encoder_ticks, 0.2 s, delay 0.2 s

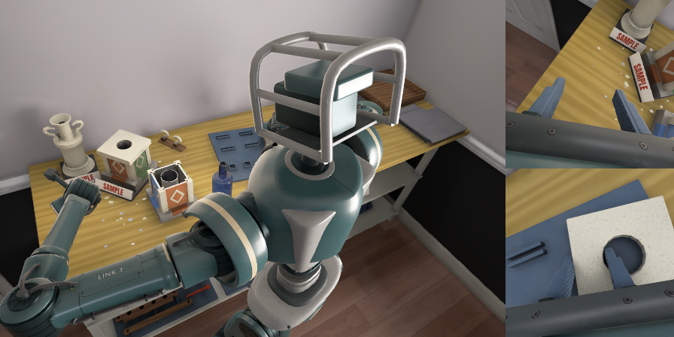R joints 44 65 -69 90 -145 56 77, 517 -471 28, 47 -33 -82, -58 -82 0, 44. L joints 76 72 -88 112 -131 55 57, 534 354 181, 64 5 -76, 8 -100 0, 70. Torso joints 488. Base. Camera -214 457 968, 47 -54 -70, -70 -71 9
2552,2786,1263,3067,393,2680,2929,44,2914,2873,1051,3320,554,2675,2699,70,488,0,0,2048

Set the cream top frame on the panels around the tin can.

2588,2830,1288,3160,437,2739,2882,34,2914,2873,1051,3320,554,2674,2699,70,488,0,0,2048
